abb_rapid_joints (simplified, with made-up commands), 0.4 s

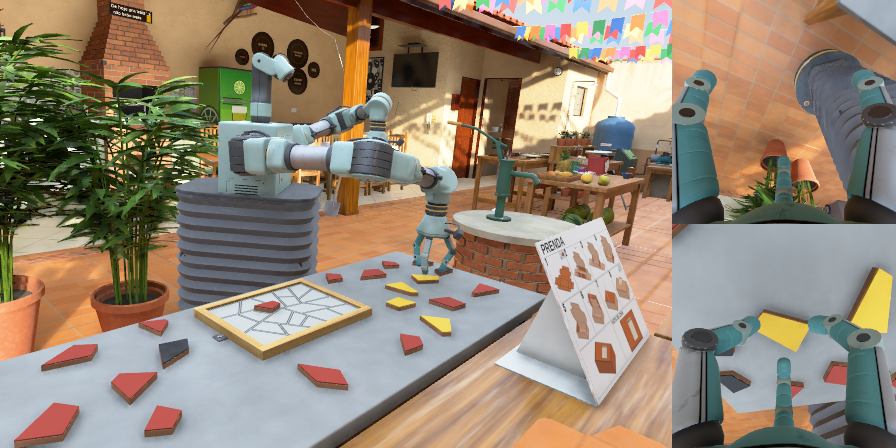R joints 95 30 -107 84 -110 91 18, 562 -177 51, -1 0 -100, -99 -13 1, 59, tips 0 -37 147, 33 19 147, -32 19 147. L joints 116 58 -91 119 -112 126 -56, 391 281 253, 0 -1 -100, 26 -97 1, 142, tips 0 82 147, 71 -41 147, -71 -41 147. Torso joints 308. Base. Camera 370 -1457 454, -6 97 -23, 100 8 6
T_ROB_R: MoveAbsJ [95.3,30.0,-107.2,83.7,-110.3,91.0,17.5], v10, fine, tool0;
T_ROB_R: g_MoveTo 58.9;
T_ROB_R: Set_thumb [0.0,-37.2,147.1];
T_ROB_R: Set_index [32.8,18.8,147.0];
T_ROB_R: Set_middle [-32.4,18.5,146.8];
T_ROB_L: MoveAbsJ [115.9,57.9,-91.4,119.0,-112.1,125.5,-55.9], v10, fine, tool0;
T_ROB_L: g_MoveTo 142.1;
T_ROB_L: Set_thumb [0.0,82.0,146.6];
T_ROB_L: Set_index [71.1,-41.0,146.5];
T_ROB_L: Set_middle [-71.1,-41.0,146.5];
Set_torso [307.5];
Set_base [0.0,0.0,0.0];

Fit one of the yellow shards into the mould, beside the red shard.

T_ROB_R: MoveAbsJ [94.5,27.7,-107.2,80.5,-109.9,90.1,13.5], v40, fine, tool0;
T_ROB_R: g_MoveTo 59.0;
T_ROB_R: Set_thumb [0.0,-37.3,147.1];
T_ROB_R: Set_index [33.0,18.8,146.9];
T_ROB_R: Set_middle [-32.5,18.5,146.7];
T_ROB_L: MoveAbsJ [115.8,57.9,-91.3,119.1,-112.0,125.5,-55.9], v10, fine, tool0;
